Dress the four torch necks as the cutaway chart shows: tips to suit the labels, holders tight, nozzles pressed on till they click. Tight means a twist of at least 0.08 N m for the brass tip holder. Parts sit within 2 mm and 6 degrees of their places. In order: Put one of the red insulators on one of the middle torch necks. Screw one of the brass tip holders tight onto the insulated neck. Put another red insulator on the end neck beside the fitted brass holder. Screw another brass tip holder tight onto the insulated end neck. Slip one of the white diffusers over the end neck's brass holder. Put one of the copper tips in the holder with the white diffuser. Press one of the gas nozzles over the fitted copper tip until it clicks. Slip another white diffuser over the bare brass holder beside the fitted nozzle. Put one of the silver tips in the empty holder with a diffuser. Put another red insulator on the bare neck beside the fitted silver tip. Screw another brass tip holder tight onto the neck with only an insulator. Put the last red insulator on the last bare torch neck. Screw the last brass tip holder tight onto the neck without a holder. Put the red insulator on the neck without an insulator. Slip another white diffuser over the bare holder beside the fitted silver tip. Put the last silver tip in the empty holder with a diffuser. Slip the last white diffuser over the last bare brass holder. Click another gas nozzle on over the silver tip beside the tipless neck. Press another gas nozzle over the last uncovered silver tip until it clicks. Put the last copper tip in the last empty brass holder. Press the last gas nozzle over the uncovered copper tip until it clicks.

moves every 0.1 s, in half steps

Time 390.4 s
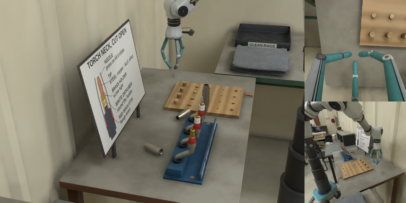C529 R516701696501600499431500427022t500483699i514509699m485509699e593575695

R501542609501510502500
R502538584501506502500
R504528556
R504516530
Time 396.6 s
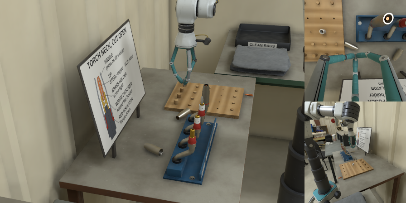C529 R523677603498600498429497430005t500492699i508505699m492505699e569592683

R515464352
R514468350498500501500e408548410
R513474348e407544399
R514480350
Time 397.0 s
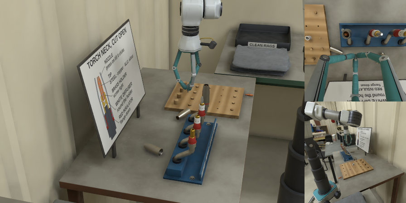C529 R524673580498600497429497430005t500492699i508505699m492505699e553600668

R514484350498500501500
R514488350m514492494
R517492355
R518496366
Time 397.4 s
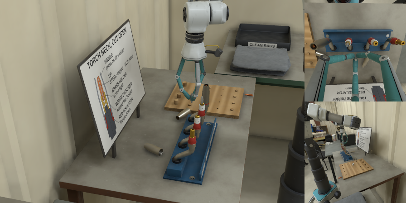C529 R526671556498600497429496430005t500492699i508505699m492505699e540607648

R521502391498500501500
R522506419
R521506452
hold
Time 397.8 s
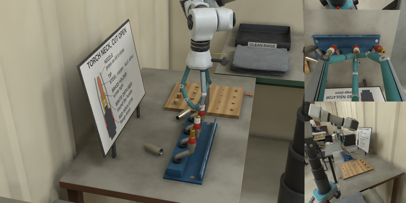C529 R529672542498600497429496430005t500492699i508505699m492505699e535611635

hold
hold
hold
hold
Rt500508498
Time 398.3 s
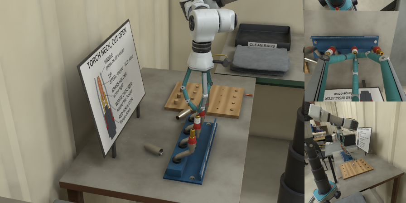C529 R529672541498600496429496430005t500492699i508505699m492505699e535612634

R502500499
hold
hold
R502500499503500501500
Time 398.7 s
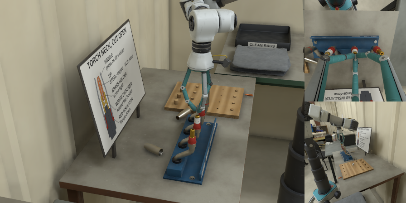C529 R529672541497600496429496430005t500492699i508505699m492505699e535612634

R502502499504500500500
R502504499
R502506499504500500500
R502506499
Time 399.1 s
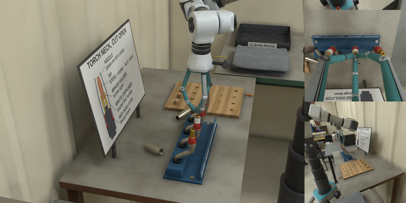C529 R529673541498600498429497430005t500492699i508505699m492505699e534612633

R502506499
R504506498
R504506498
R502498499
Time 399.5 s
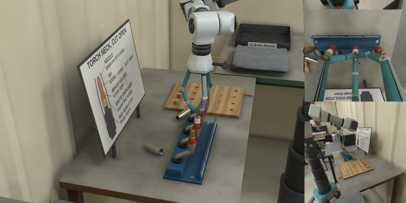C529 R529674541497600499429497430005t500492699i508504699m493504699e534612633

hold
hold
hold
hold
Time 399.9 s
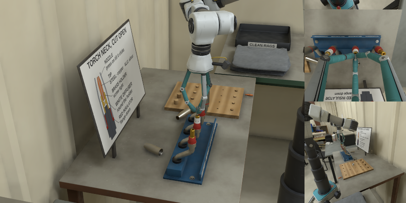C529 R529673541498600499429497430005t500492699i508504699m493504699e534612633

hold
hold
R504500496
hold
hold
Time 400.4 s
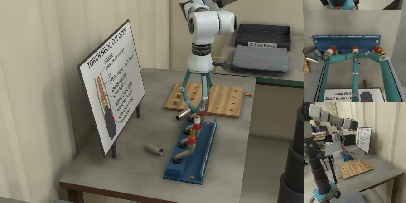C529 R529673541497600499429497430005t500492699i508504699m492504699e534612632

R504500496
hold
hold
R504500498
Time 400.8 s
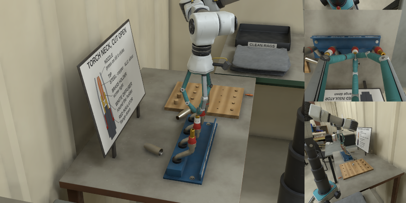C529 R529674541498600499429497430005t500492699i508504699m492504699e534612632

R502502499
hold
R502504499
R502504499
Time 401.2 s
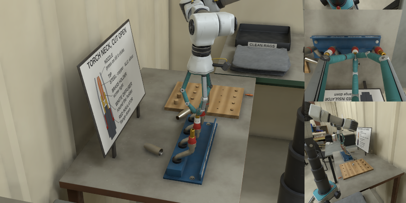C529 R529675541498600499429497430005t500492699i508504699m492504699e534613632

R502506499
R502508499
R502508499
hold
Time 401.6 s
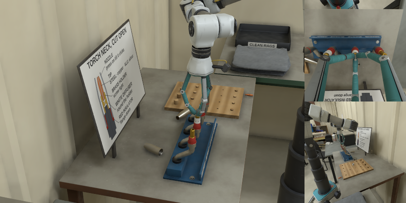C529 R529676541498600499429497430005t500492699i508504699m492504699e535613632

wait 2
Rt500504498i493497497m507496497
Rt500501500i500500501m500500501
Rt500499500i501500500m499500500
Rt500498500i501501500m499501500
Rt500498500i501501499m498501499
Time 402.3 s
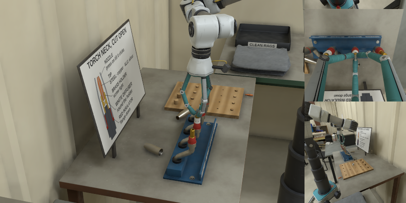C529 R529676541498600499429497430009t500489699i510506699m491505699e535613632

Rt500497500i502501500
Rt500494500i505503500m495503500
hold
hold
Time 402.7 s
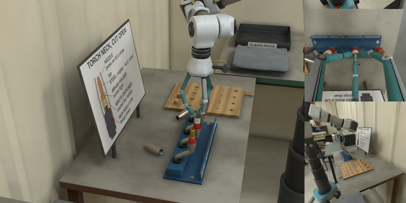C529 R529676541498600499429497430021t500483699i515508699m486508699e535613632

Rt500499500
R504496498
R504492498
R504476498
R504456498
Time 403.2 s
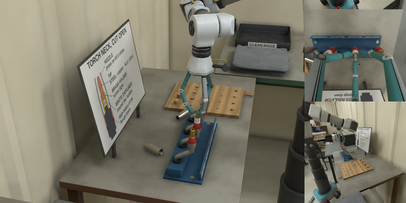C529 R529675541497600499429497430021t500483699i515509699m486508699e535613632

R498444505t500494500i505503500m495503500
R492446520
R479456544
R469470572
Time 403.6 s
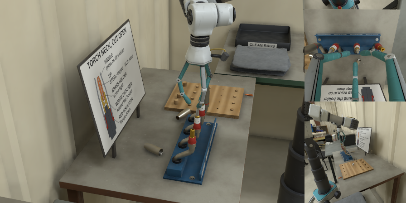C529 R527667545497600499429497430033t500477699i520511699m481511699e534609635

R456480596
R447486614
R451492625502500499500
R458502631
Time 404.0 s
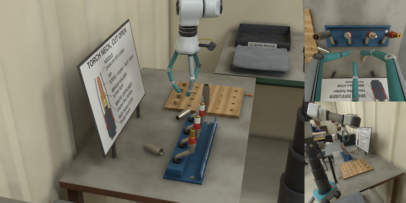C529 R519665563498600499429498430033t500477699i520511699m481511699e539604650

R476514635
R496530634502500499500
R519544631
R538554624
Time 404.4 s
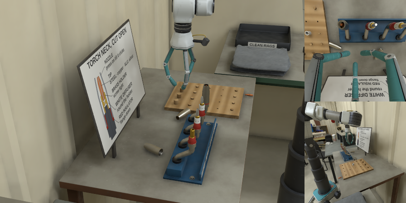C529 R518669581498600499429498430033t500477699i520511699m481511699e552600667

R550562618
R558566612
R562568610502500499500
R564568609
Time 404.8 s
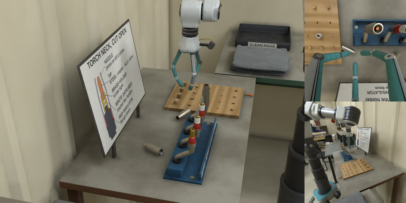C529 R527681602499600500428499430033t500477699i520511699m481511699e567596681

R565570608
R565570608
R565570608
R565570608
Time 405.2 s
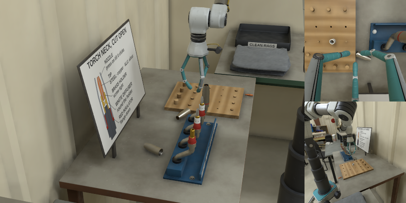C529 R537693619499600500428499430033t500477699i520511699m481511699e581588690

R564568605501500497500
R563566598
R555558582
R547550562
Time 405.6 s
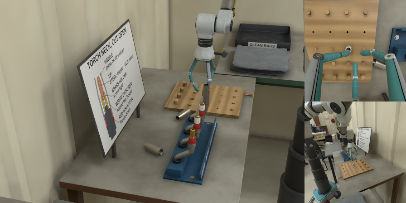C529 R546703634500600500428500430033t500477699i520511699m481511699e590579694

R534536541
R521520521
hold
hold
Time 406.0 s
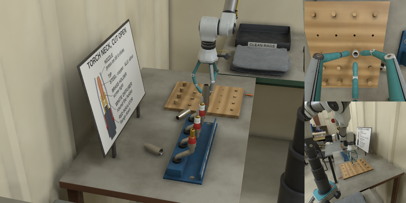C529 R549707638500600500428500430033t500477699i520511699m481511699e592577695

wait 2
R501500497
R501506497
R502510495
R503512496
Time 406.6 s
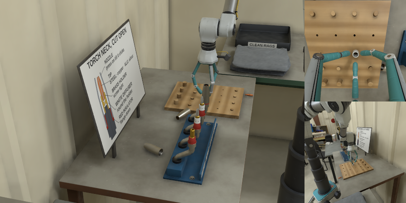C529 R549708638500600500428500430033t500477699i520511699m481511699e592578695

R503514496
R503514496
R503514496
R501514497
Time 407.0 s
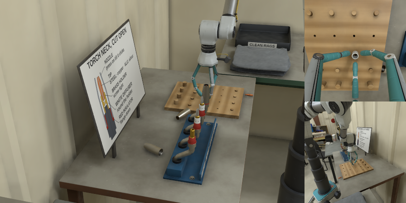C529 R549711638500600500428500430033t500477699i520511699m481511699e591580694

R502514499
R502514499
R502512499
R504512498
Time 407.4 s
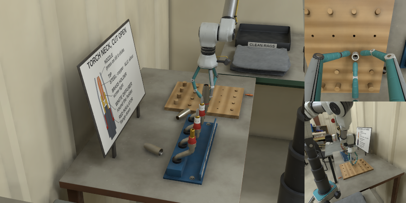C529 R549713638500600500428500430033t500477699i520511699m481511699e590581694

R504512498
hold
hold
hold
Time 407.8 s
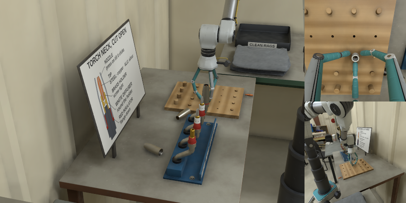C529 R549715638500600500428500430033t500477699i520511699m481511699e590582694

Rt500504500i497498500m503498500
Rt500505500i496498500m504498500
Rt500505500m504498500
Rt500505500i496498500m504498500
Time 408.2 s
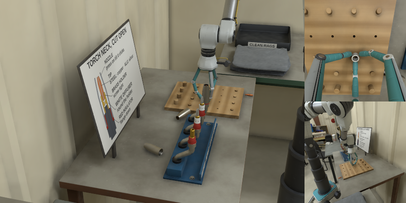C529 R549715638500600500428500430023t500483699i516509699m485509699e590582694

Rt500505500m504498500
Rt500505500i496498500m504498500
Rt500499500i496498500m499500500
R501498497t500502500i499499500m501499500
Rt500506498i495497498m507495498
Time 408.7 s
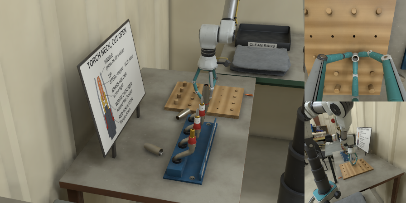C529 R549715638500600500428500430019t500485700i513508700m486508700e590582694

Rt500510497i492495497m512494496
R502496499t500508497
R502492499m510494496
R502486499i491495497
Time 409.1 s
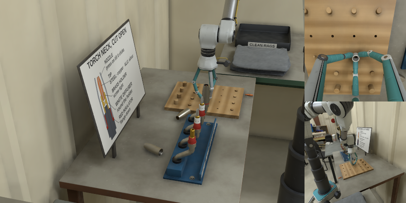C529 R549714638500600500428500430016t500487699i513508699m488508699e590582694

R504482498
R504482498
R503482496
R503482496
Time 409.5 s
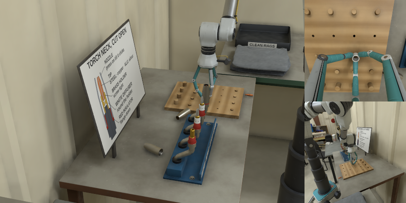C529 R549712638500600500428500430016t500487699i513508699m488508699e591581694

R502482499
R502482499
R502482499
R501482497
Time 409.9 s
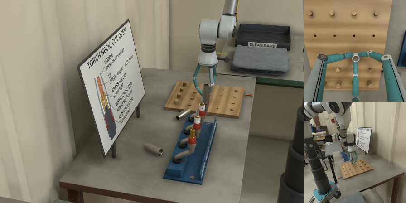C529 R549710638500600500428500430016t500487699i513508699m488508699e591579694

R501482497
R503484496
R504488498
hold
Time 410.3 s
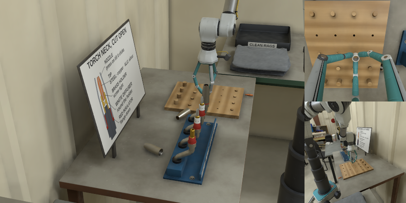C529 R549707638500600500428500430016t500487699i513508699m488508699e592578695

hold
hold
R487484479
R473470460
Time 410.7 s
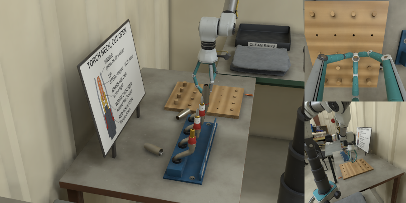C529 R548706637500600500428500430016t500487699i513508699m488508699e592578695

R456456430
R445448409
R436442394
R434440386e427558465
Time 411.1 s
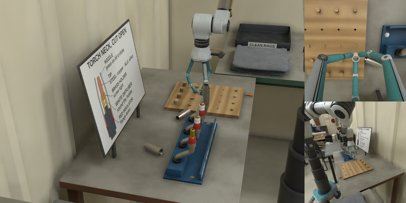C529 R539699623500600500428500430016t500487699i513508699m488508699e586585692

R432440382t500506498i490495496m509493496
R431440380498498501500
R431440380
R432440382
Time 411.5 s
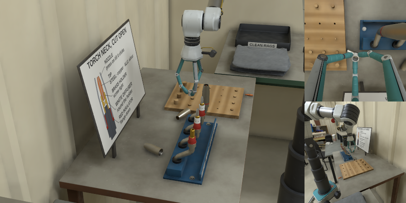C529 R528690605500600499429499430016t500486699i513508699m487507699e572594684

R432440382
R431440380
R436442378
R444444374
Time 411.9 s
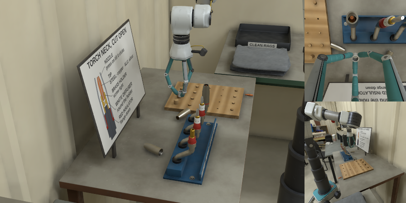C529 R517681586500600499429499430016t500486699i512508699m487507699e557602671

R460450366498500501500
R475456360
R495464357e427518391
R510470354t500507498i492495497m510495497
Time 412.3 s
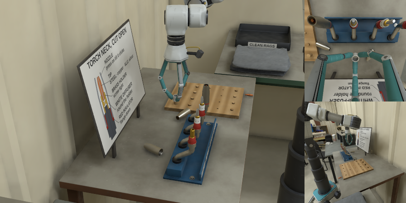C529 R512675565500600499429499430016t500486699i512508699m487507699e543606654

R523476354498500501500
R532480354
R537484354
R538488358
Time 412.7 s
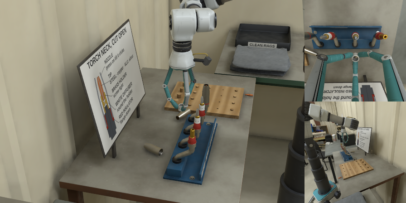C529 R517672542500600498429499430016t500486699i513507699m487508699e534609635

R538494362
R537500374497500499500e478512388
R532508399
R526514427
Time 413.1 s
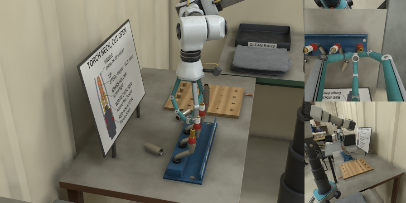C529 R522672523501600498429499430016t500486699i513507699m487508699e530612617

R518514455
hold
hold
hold
hold
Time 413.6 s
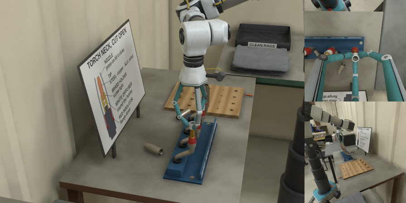C529 R523674519501600497429498430016t500486699i513507699m487508699e530613612

R504498498501500502500
R504500498504500503500
R505504497506500504500
R504506498
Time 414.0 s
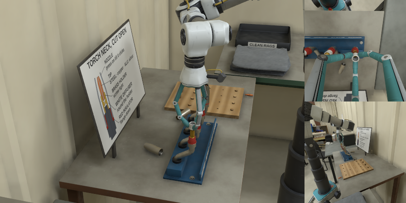C529 R523675519499600499429499430016t500486699i513507699m487508699e530613611

R504508498
R502508499
R502508499
R502508499
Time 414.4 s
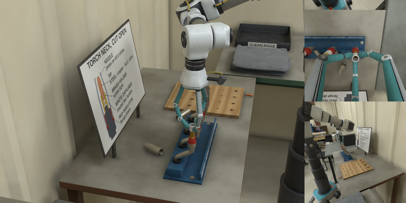C529 R523676519499600500429499430016t500486699i513507699m487508699e530614610

R504510498
R504512498
R504514498
R502514499
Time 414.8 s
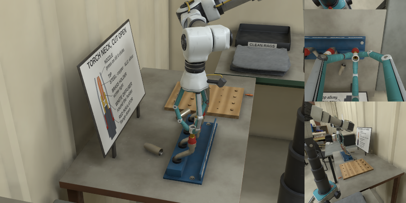C529 R523678519499600500429499430016t500486699i513507699m487508699e530615610

R502514499
R502514499
R504514498
R504512498
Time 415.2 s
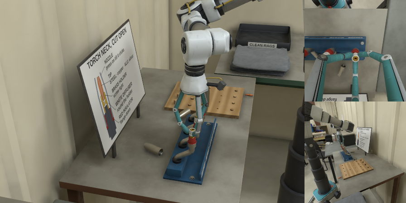C529 R523681519499600500429499430016t500486699i513507699m487508699e531616610

R504512498
R502508499
hold
hold
